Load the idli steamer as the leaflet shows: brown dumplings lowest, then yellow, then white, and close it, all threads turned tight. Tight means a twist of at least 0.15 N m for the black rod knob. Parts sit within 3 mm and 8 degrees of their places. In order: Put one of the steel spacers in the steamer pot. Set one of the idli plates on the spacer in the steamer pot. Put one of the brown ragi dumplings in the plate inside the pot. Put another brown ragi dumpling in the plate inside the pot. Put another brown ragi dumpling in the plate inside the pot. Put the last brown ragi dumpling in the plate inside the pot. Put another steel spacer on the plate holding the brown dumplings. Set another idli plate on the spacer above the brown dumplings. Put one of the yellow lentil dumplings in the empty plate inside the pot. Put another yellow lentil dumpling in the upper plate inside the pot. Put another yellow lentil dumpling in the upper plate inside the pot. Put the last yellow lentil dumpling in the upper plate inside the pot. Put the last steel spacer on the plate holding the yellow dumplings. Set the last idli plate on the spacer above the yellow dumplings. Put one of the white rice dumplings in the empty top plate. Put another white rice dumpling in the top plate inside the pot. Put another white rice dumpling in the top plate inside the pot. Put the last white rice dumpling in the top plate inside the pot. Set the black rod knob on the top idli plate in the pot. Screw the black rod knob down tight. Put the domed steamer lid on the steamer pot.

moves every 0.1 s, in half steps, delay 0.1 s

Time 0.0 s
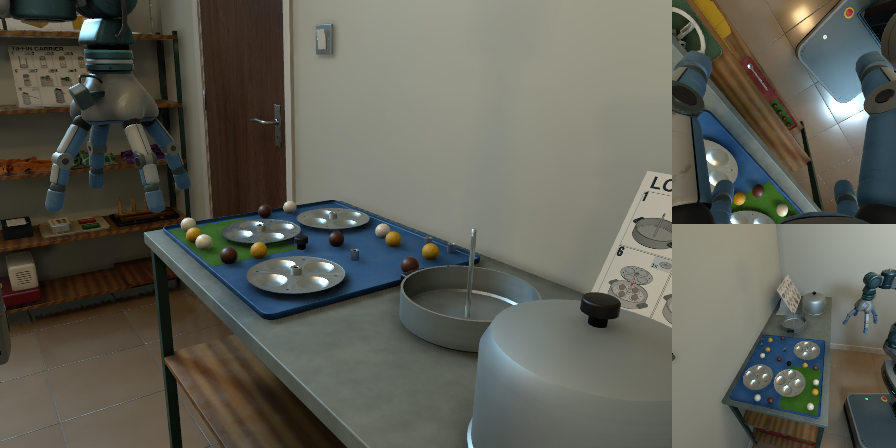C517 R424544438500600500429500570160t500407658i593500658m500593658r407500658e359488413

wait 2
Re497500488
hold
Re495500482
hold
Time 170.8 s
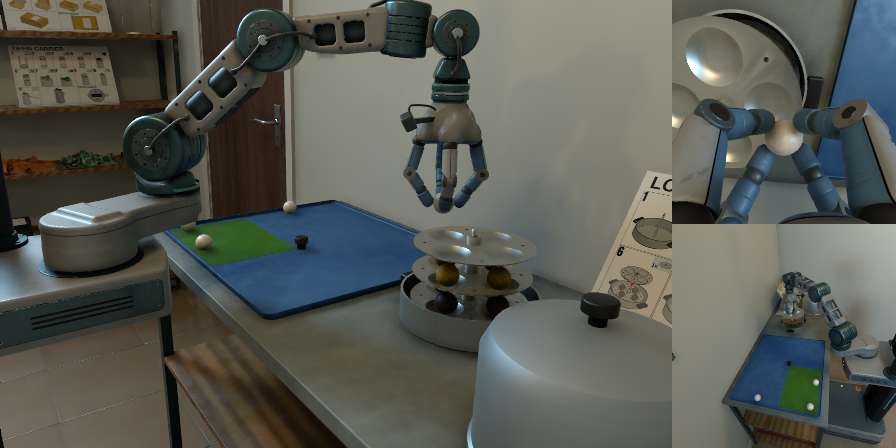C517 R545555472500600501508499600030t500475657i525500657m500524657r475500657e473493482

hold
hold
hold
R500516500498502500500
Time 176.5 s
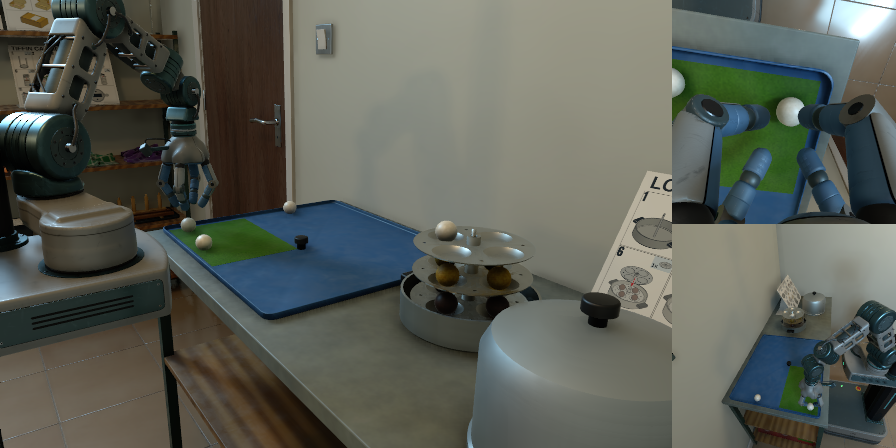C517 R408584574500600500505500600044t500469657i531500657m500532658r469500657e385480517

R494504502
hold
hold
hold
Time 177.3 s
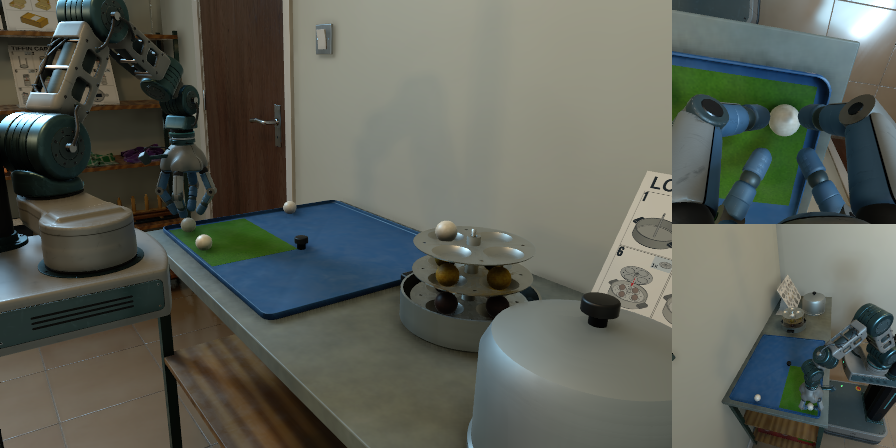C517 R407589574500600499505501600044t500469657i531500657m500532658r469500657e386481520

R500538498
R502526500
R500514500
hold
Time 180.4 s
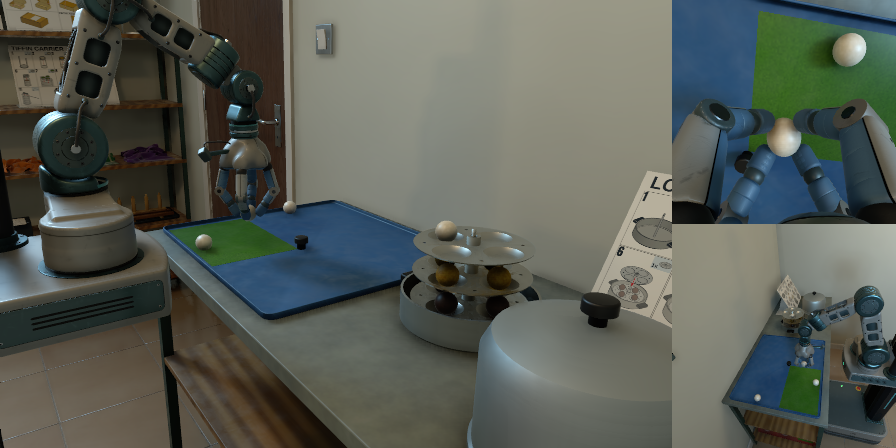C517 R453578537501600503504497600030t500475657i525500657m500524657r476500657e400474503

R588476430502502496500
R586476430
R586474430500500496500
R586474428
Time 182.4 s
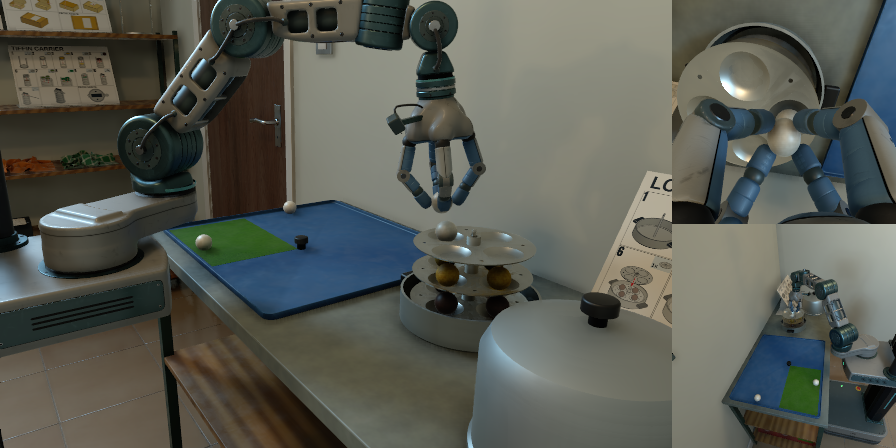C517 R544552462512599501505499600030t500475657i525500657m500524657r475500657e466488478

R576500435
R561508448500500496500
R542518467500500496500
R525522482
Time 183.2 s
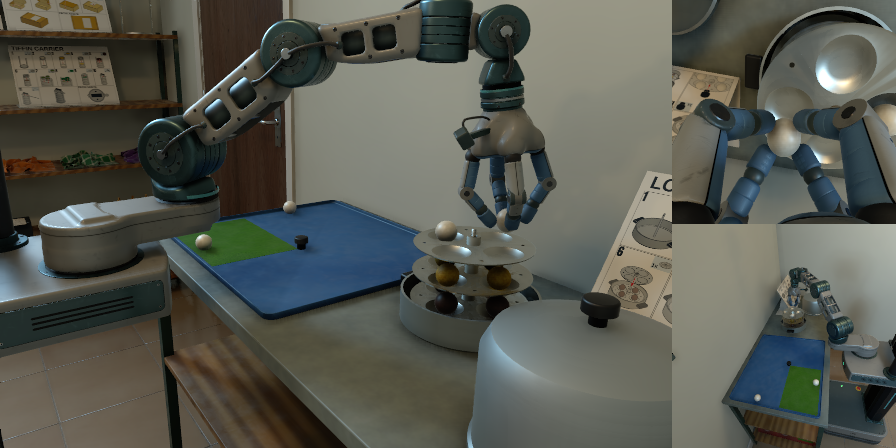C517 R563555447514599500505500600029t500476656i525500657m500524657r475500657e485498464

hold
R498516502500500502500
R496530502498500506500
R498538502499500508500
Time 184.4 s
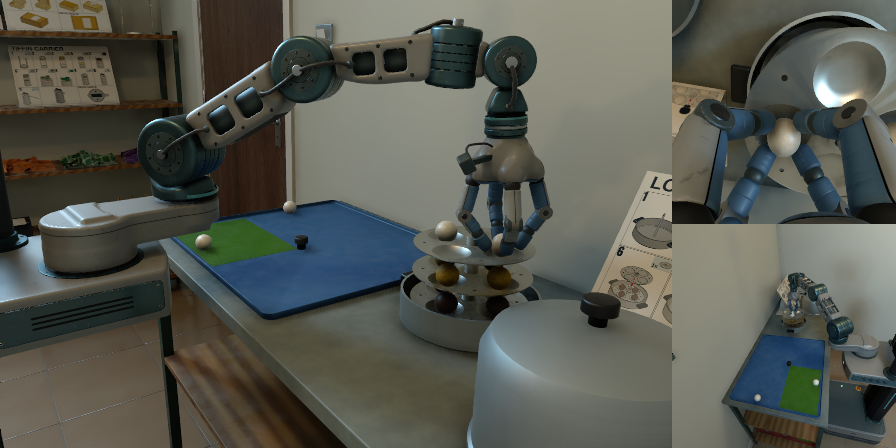C517 R563565447507600500505500600029t500476656i525500657m500524657r475500657e489503465

Rt500501500i499500500m500499500r501500500
Rt500499500i501500500m500501500r499500500
Rt500497500i503500500m500503500r497500500
Rt500496500i504500500m500504500r495500500
Rm500504500r496500500
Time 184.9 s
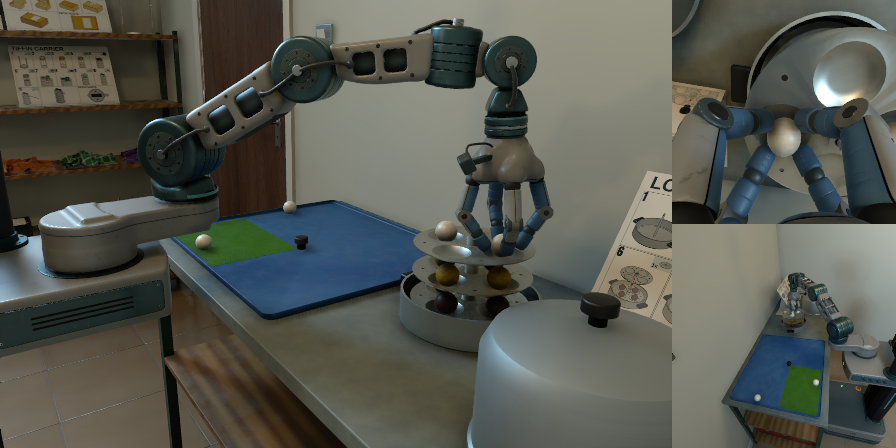C517 R563565447507600500505500600033t500474656i527500657m500526657r474500657e489503465

Rt500497500i503500500m500504500r497500500
Rt500497500i502500500m500503500r498500500
R500496500i502500500
R498476502500500496500t500498501
R493456512499500492500m500501500r499500500
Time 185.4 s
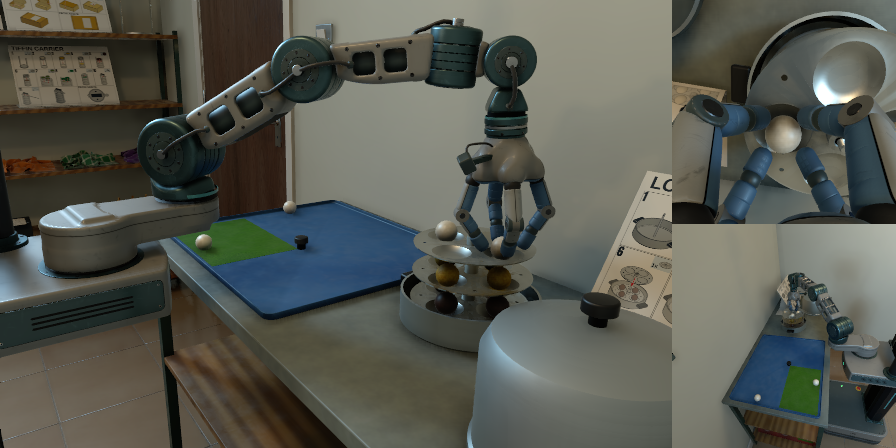C517 R563565447507600500505500600042t500469657i530500657m500530657r470500657e489503465

R477454542500502496500
R461466573500502502500
R452482589500502506500
R446492596502502506500e454482559
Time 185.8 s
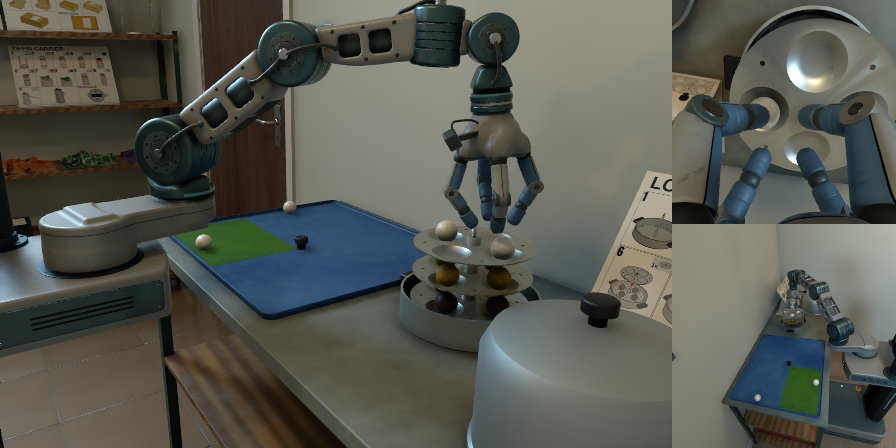C517 R559557455510600500506500600044t500468658i531500657m500531657r469500657e482497471

R444502596502502506500e450484559
R444508598
R446510598500502504500
R446510598
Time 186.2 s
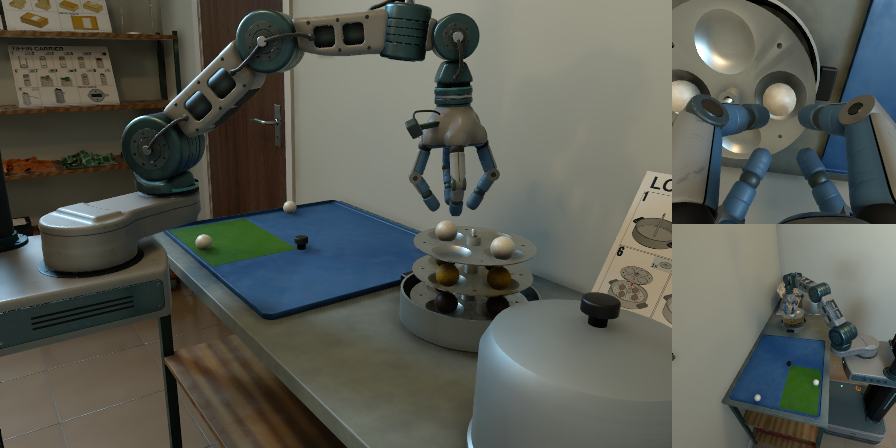C517 R547557475507600501507499600044t500468658i531500657m500531657r469500657e471493484

R446512596500502502500
R446512598500504502500
R446512598
R446514598502502502500
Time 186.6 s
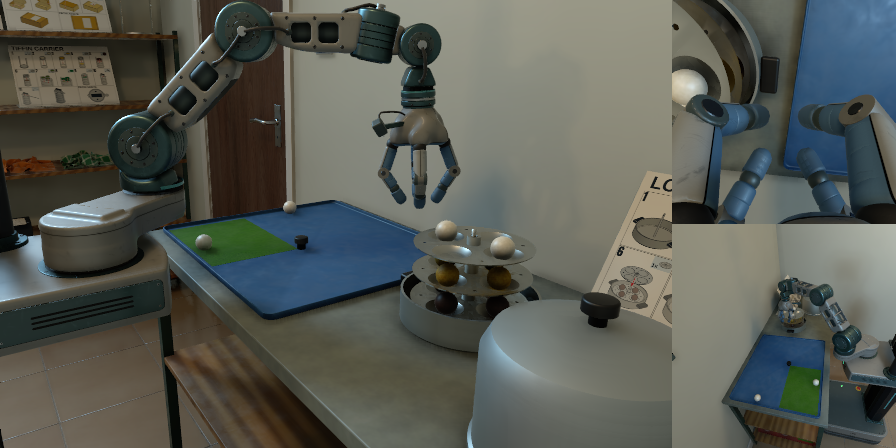C517 R535559496506600501509499600044t500468658i531500657m500531657r469500657e460489495

R446514596502502502500e456496539
R444512596500502504500e459500541
R446512598500504504500e463502541
R446514598
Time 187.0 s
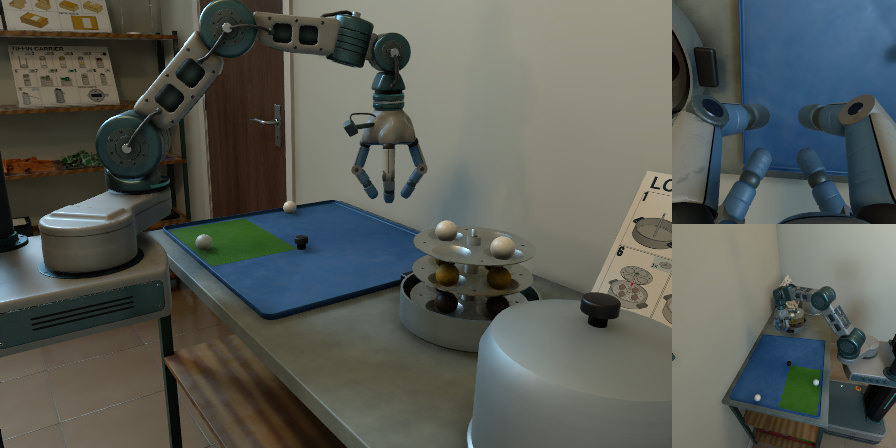C517 R524562516504600501511498599044t500468658i531500657m500531657r469500657e451487503

R446514596500502502500
R446514596500502502500
R446512598
R446514598500502502500
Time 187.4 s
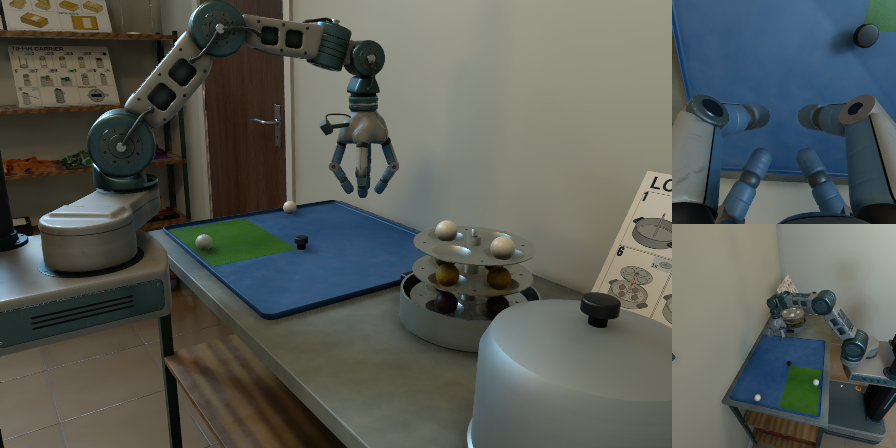C517 R512565537503600501513499599044t500468658i531500657m500531657r469500657e444487512

R446514598500504502500
R446514596e475516540
R446512596502502500500e477520542
R446512596500502502500
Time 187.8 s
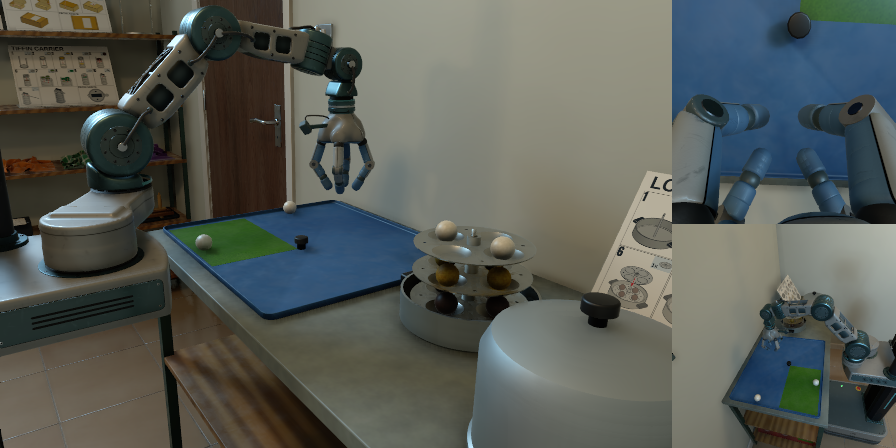C517 R501568557502600501516499599044t500468658i531500657m500531657r469500657e439489521

R446512598500502502500
R448514598
R446514596502502500500
R446516596502504500500
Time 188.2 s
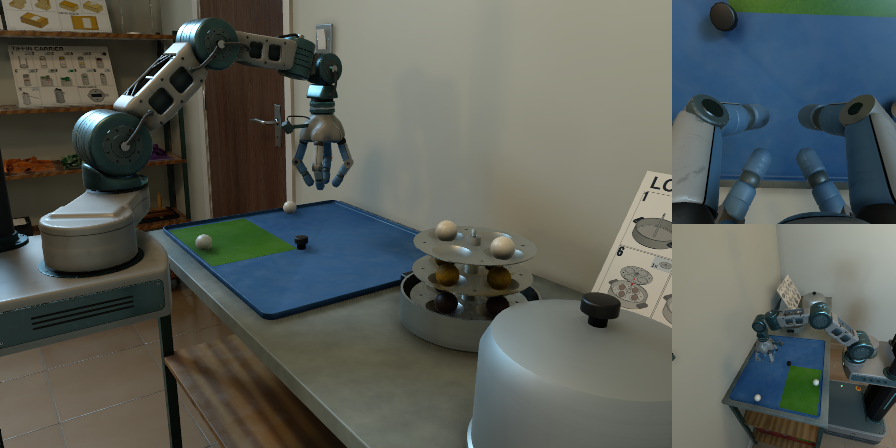C517 R489570578501600500517499599044t500468658i531500657m500531657r469500657e435494530

R446518596
R448520596500502500500e491544553
R450522593e496554556
R450528591500502502500e502562554
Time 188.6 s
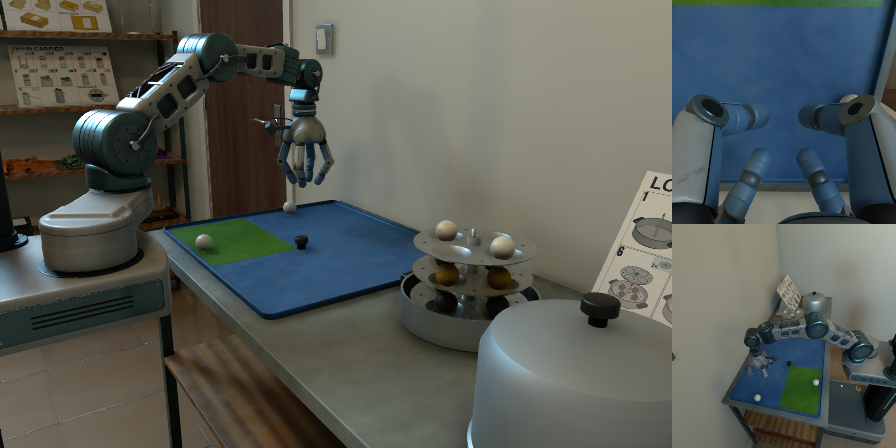C517 R478574598501600500519500598044t500468658i531500657m500531657r469500657e433501541

R457532577e505562546
R468536560e506556536
R481534539
R489530523500502500500
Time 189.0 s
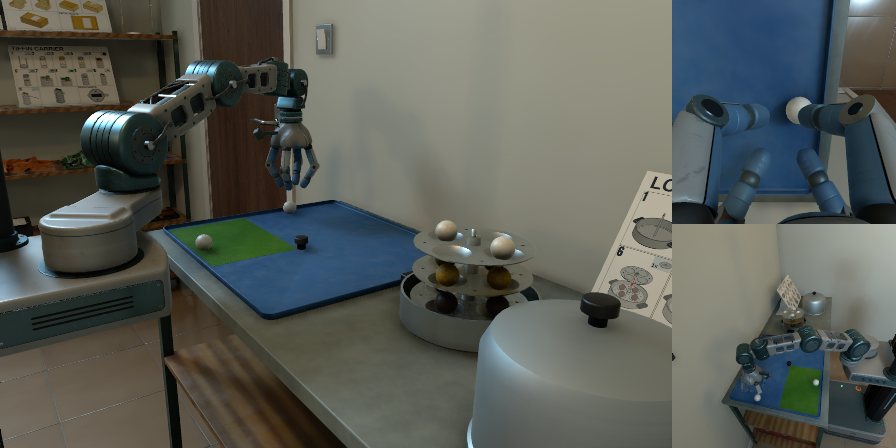C517 R468581614500600499520501598044t500468658i531500657m500531657r469500657e433514551

R497518510
hold
R502500500
hold
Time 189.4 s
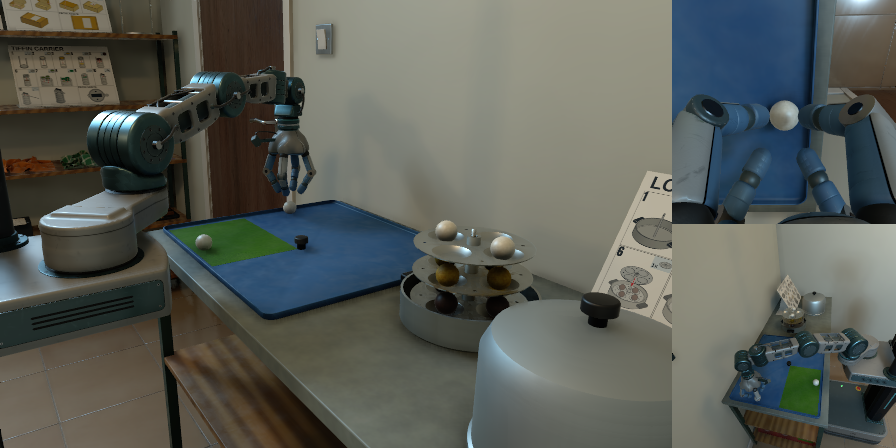C517 R467585617500600499521501598044t500468658i531500657m500531657r469500657e434519554

hold
R500516500502498500500
R500534500
R500544500
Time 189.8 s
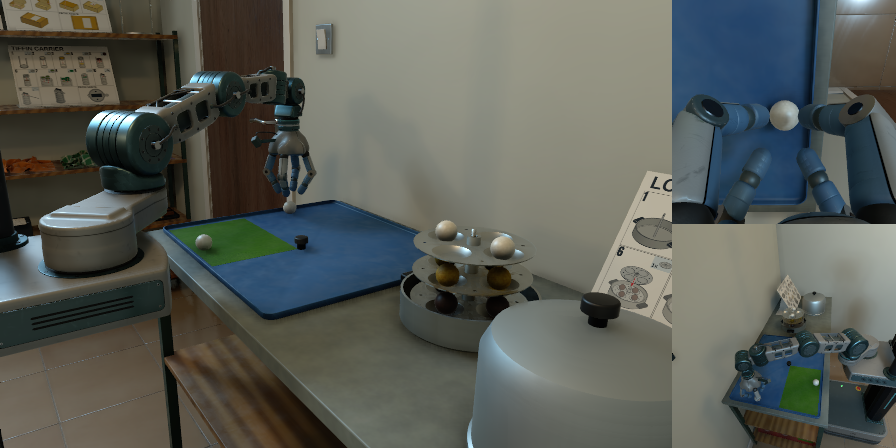C517 R467586617500600500521500598044t500468658i531500657m500531657r469500657e434518553

R500544500502500500500
R502538498
R500526500
R500514500
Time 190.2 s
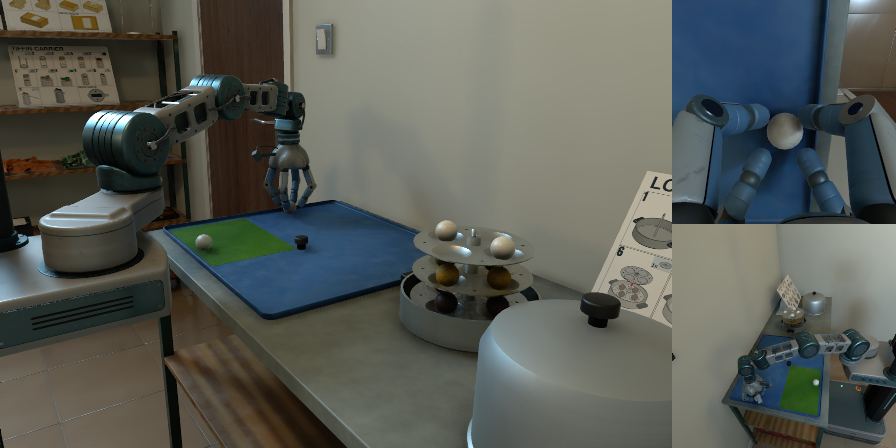C517 R467595617500600501521499598044t500468658i531500657m500531657r469500657e434520553

R500504500
hold
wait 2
Rt500505500i495500500m500496500r504500500
hold
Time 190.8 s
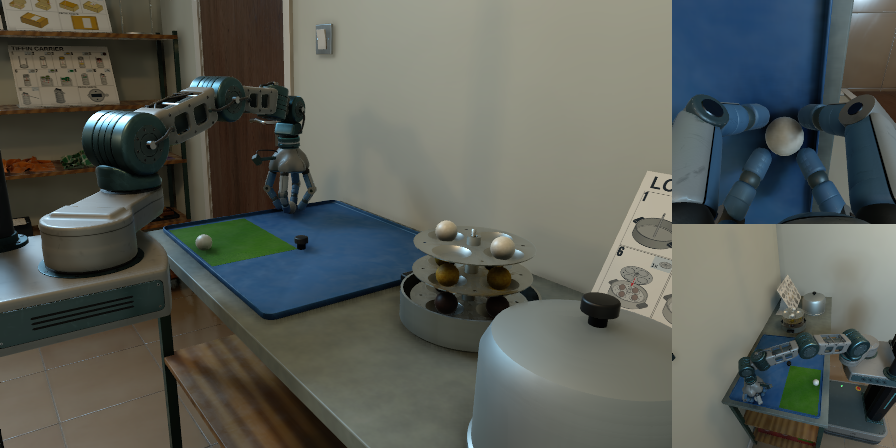C517 R467597617500600501520499598044t500468658i531500657m500531657r469500657e434521554

Rt500505500m500496500
Rt500505500i495500500m500496500r504500500
Rt500505500i495500500m500496500r504500500
Rt500500499i499500500m500496500
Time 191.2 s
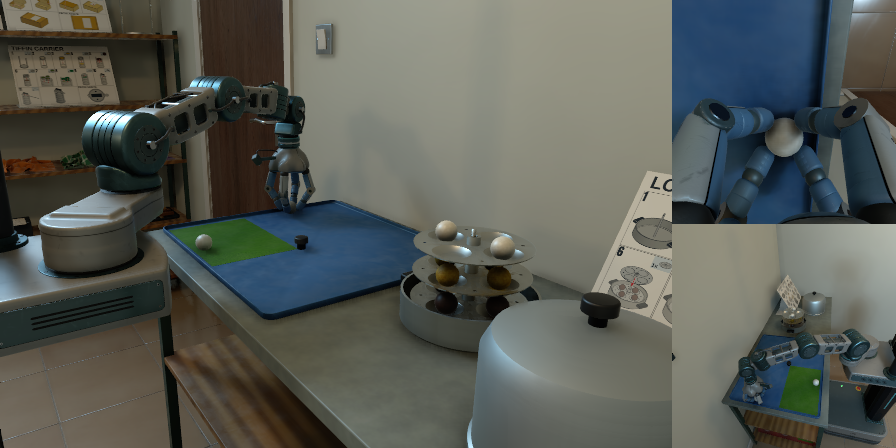C517 R467597617500600501520499598034t500474658i526500658m500527657r473500657e434521554

Rt500503499i496500498m500497499r502500499
Rt500505497i493500496m500494497r505500497
Ri493500497
Rr505500498
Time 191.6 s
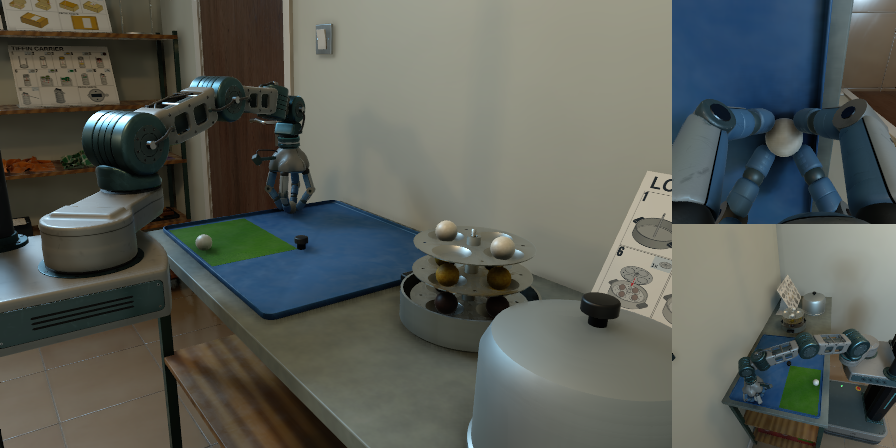C517 R467597617500600501520499598032t500475657i525500657m500526657r474500657e434521554

R503490492t500504499
R513474479
R527462458t500503499
R544462433e504450464
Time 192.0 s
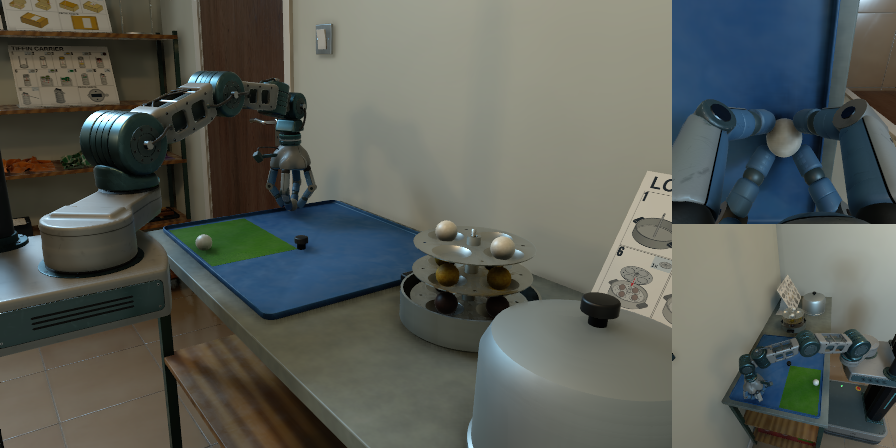C517 R469593615500600501520499598031t500476657i525500657m500525657r474500657e433518552

R555466416e505450454
R558468408
R560470406
R560472406500500500500
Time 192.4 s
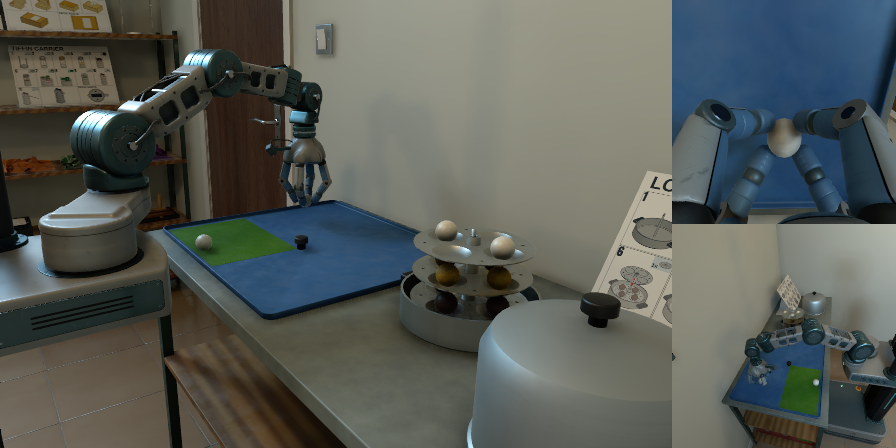C517 R480586597500600501520499598031t500476657i525500657m500525657r475500656e435507543

R560474406
R560474406500500498500
R562474406e517478455
R562474406
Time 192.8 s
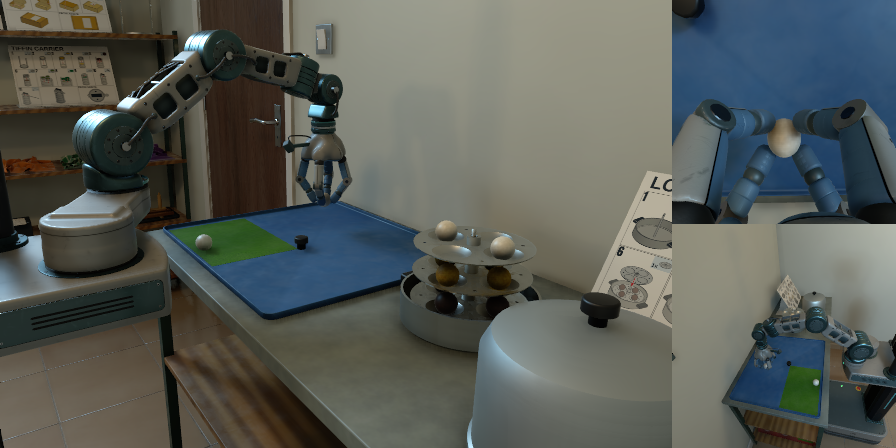C517 R493581577501600502520498598030t500476657i524500657m500525657r475500656e438498532

R560474406
R560476406
R562476406498500498500
R562474406
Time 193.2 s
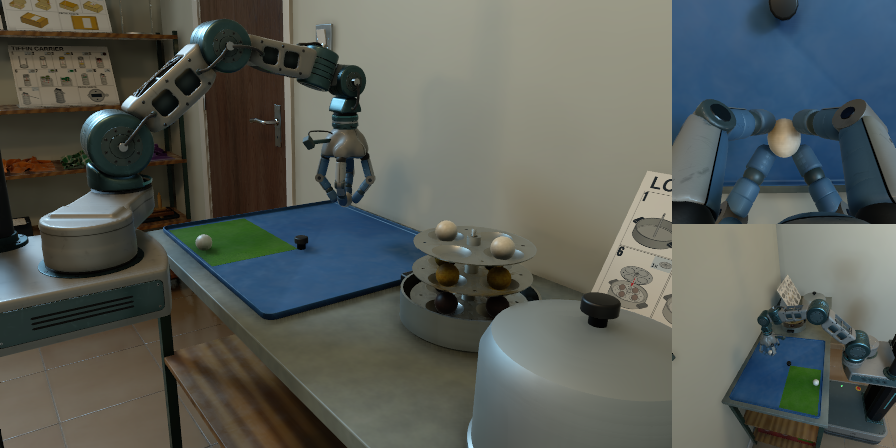C517 R506576558501600502520498598030t500476657i524500657m500525657r475500656e443494523

R560474406e525496460
R560474406500500498500
R560476406
R562476406
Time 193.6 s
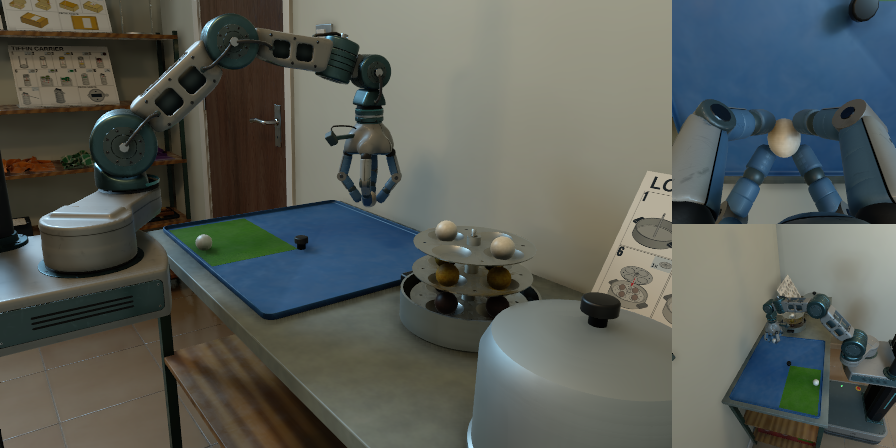C517 R518570538503600502520498598030t500476657i524500657m500525657r475500656e449493514

R562476406
R560474408500500498500
R560474408
R560476406e545514457
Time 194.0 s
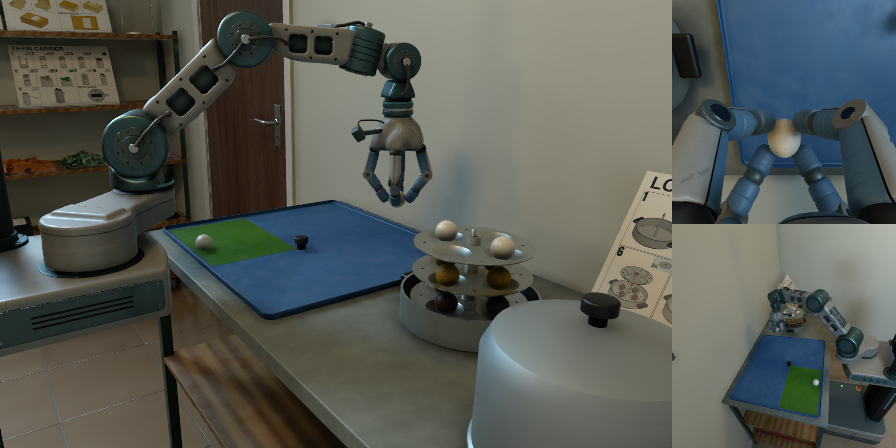C517 R531565518503600502520498598030t500476657i524500657m500525657r475500656e458492505

R560476406498498498500
R560476406
R560476408
R562478406
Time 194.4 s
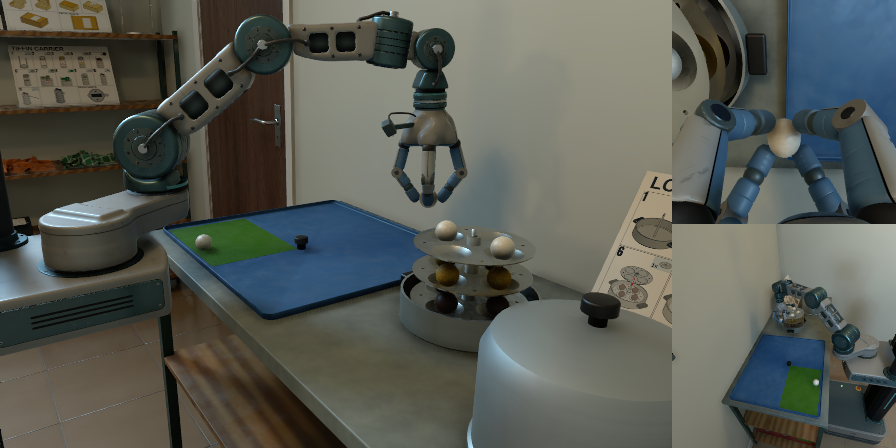C517 R544560498504600501519498598030t500476657i524500657m500525657r475500656e468494496

R562478406500500498500
R560480406
R556484412
R549490423
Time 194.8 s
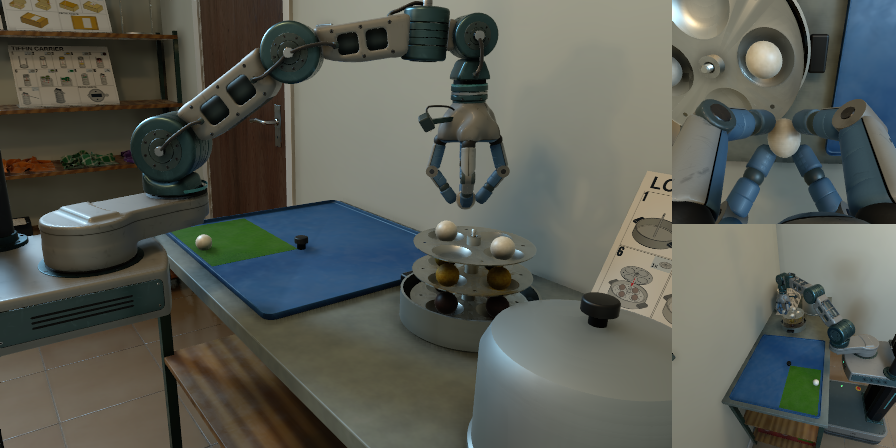C517 R557555479505600501519499598030t500476657i524500657m500525657r475500656e481497483

R538496439500500498500
R527504456
R516506475
hold
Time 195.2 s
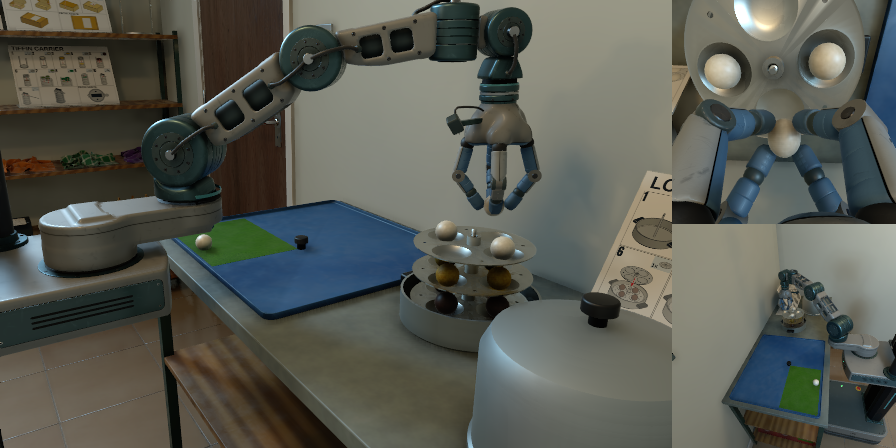C517 R565555467505600500519499598030t500476657i524500657m500525657r475500656e490499472

hold
hold
hold
R500516500498502504500
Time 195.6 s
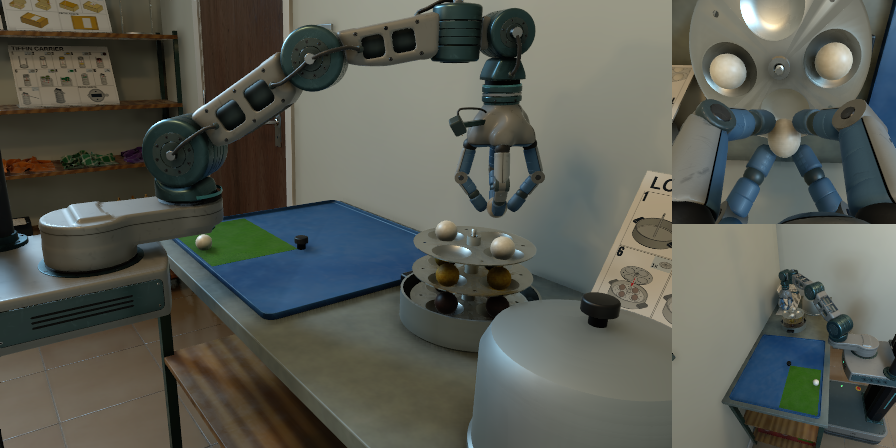C517 R565555467505600500519499598030t500476657i524500657m500525657r475500656e491499471

R498532502499502510500
R498542504
R500538498500500504500
R498532498
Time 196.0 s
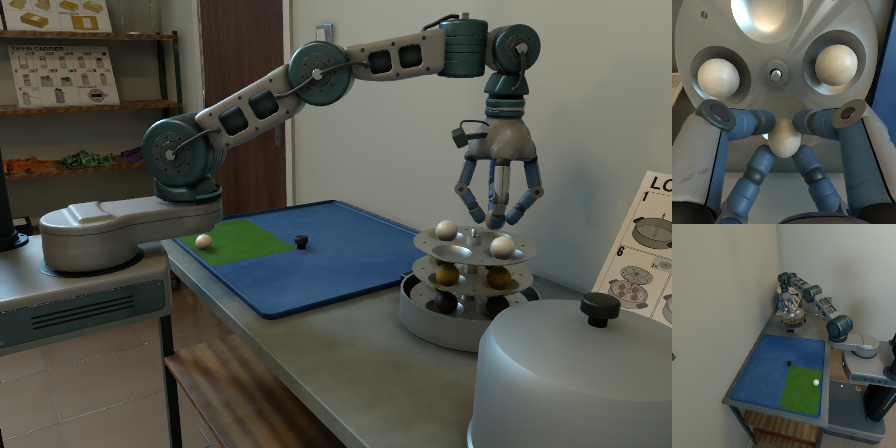C517 R565562467501600500520500598030t500476657i524500657m500525657r475500656e493505472

R500522500
R500512500
R500504500
hold
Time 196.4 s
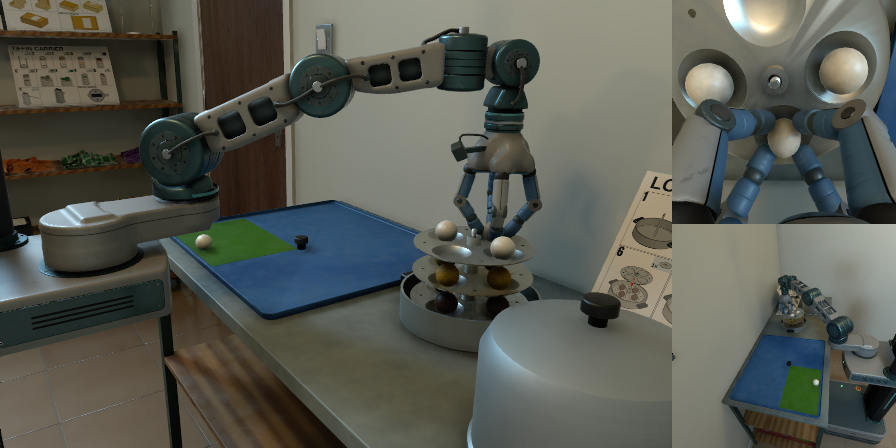C517 R565566467500600500519500598030t500476657i524500657m500525657r475500656e494509472

hold
Rt500501499i498500499m500498499r502500499
Rt500500499i501500500m500499500r501500500
Rt500498500i502500500m500502500r498500500
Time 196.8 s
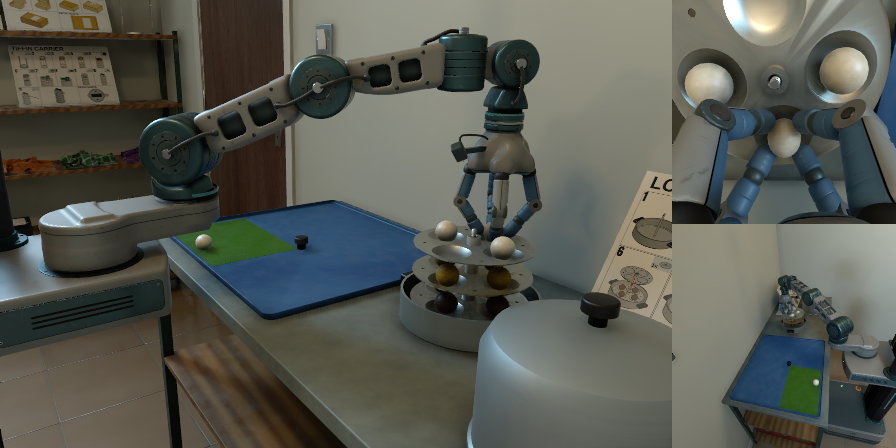C517 R565566467500600500520500598031t500476657i525500657m500525657r475500656e494510472

Rt500496500i504500500m500504500r495500500
Rt500496501i504500500m500505500
Rt500496500i504500500m500503500r497500500
Rt500497500i503500500m500502500r498500500
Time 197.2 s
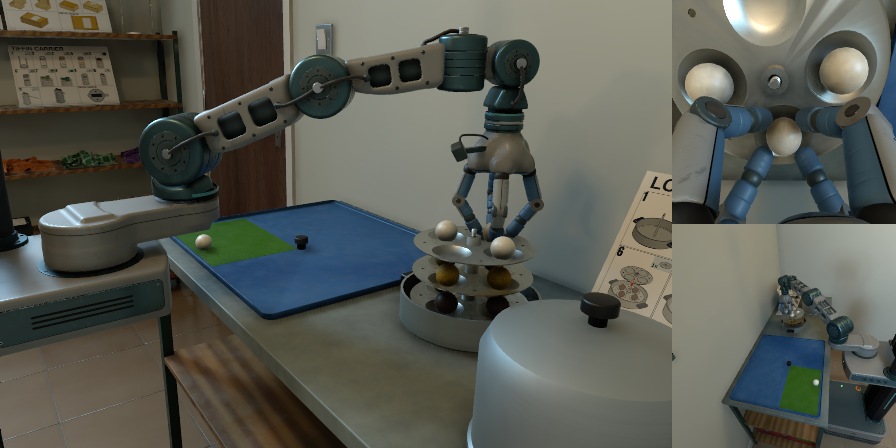C517 R565566467500600500520500598039t500472657i528500657m500529657r471500656e494510472

Rt500498500r498500500
R500490500m500501501r498500501
R500474500
R500456500
R500442500i501500500m500501500
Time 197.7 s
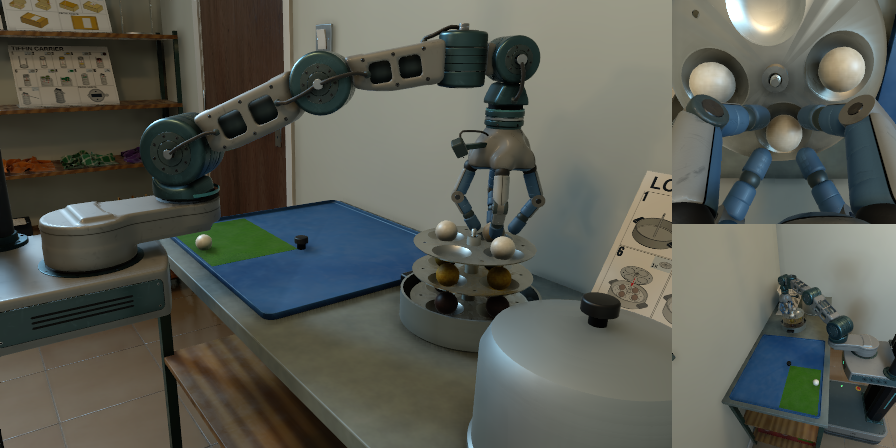C517 R565563467500600500519500598043t500469657i531500657m500531657r469500657e494508472

R500436500t500499500
R500440498e505474488
R498456500
hold
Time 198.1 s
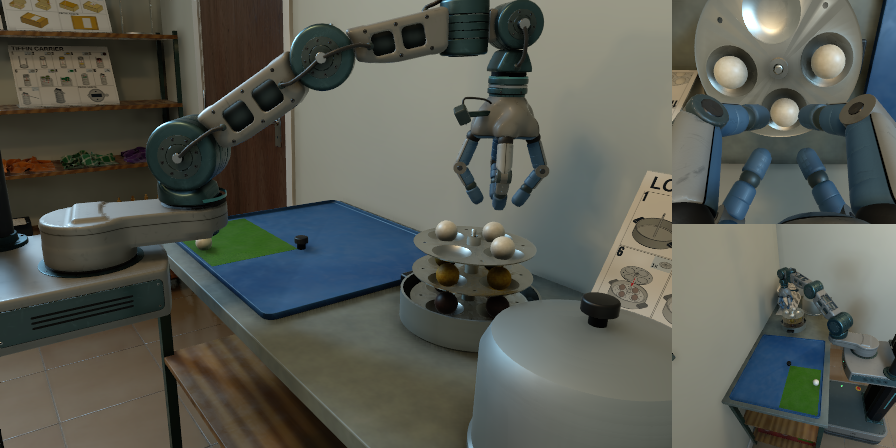C517 R565551466500600500520500598044t500469657i531500657m500532658r468500657e494499469

hold
R500500498
hold
hold
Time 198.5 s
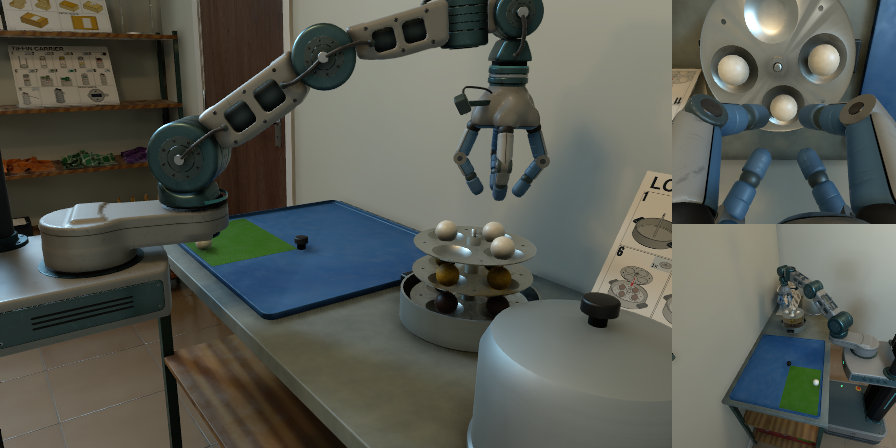C517 R565548467500600500519500598044t500468657i532500657m500532657r468500657e494499468

R500502506
R498502524
R493504551e491486523
R489506577e486480531
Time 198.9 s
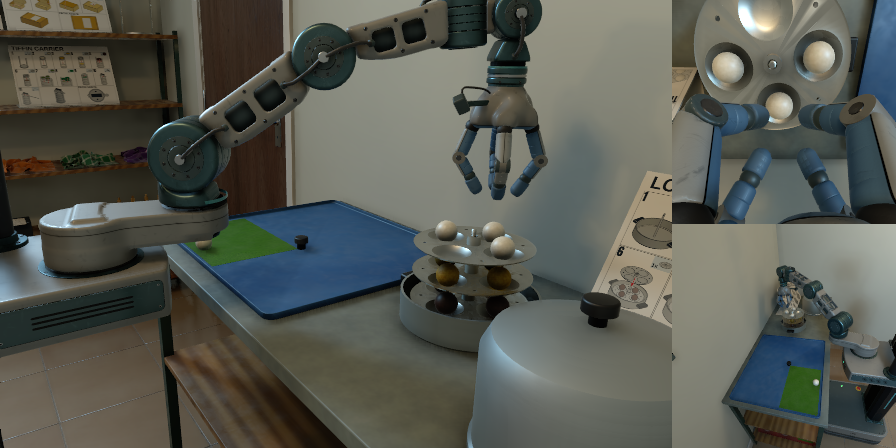C517 R565549470500600500520500598044t500468657i532500657m500532657r468500657e494499470

R480508597e479478543
R470510620e472476556
R453512643e462468565
R436516656e452466567
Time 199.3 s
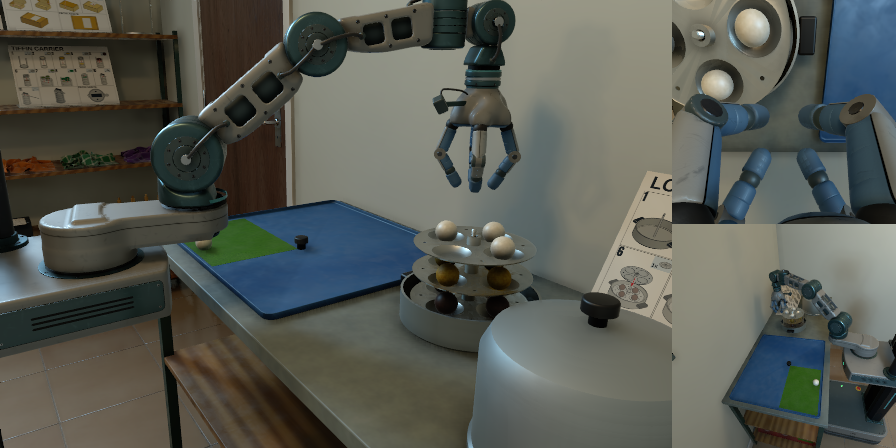C517 R560551492500600500520500598044t500468657i532500657m500532657r468500657e490494478

R416520664e442464566
R393524667e432462565
R370528663502498502500e424462559
R348530652e415462550
